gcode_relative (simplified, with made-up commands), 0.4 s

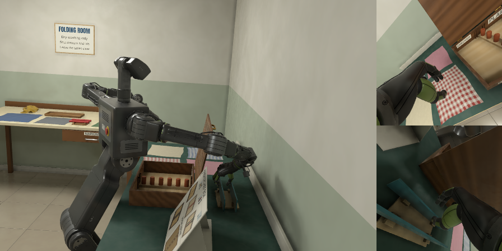R 494 -216 104, 20 37 -91, -88 48 0, 34, tips 15 22 124, 24 71 125, 7 71 125, -10 41 66, -21 39 60. L 334 377 249, -1 -1 -100, -85 52 0, 30, tips 15 -25 125, 23 -69 126, 6 -70 126, -10 -41 66, -21 -39 60. Base. Camera -460 -1509 777, 48 85 -23, 88 -47 6

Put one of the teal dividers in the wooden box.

T1 G91 G1 X0.7 Y1.3 Z-0.7
T2 G91 G1 X-0.2 Y0.0 Z0.0 A0.0 B0.0 C0.0 S30.3
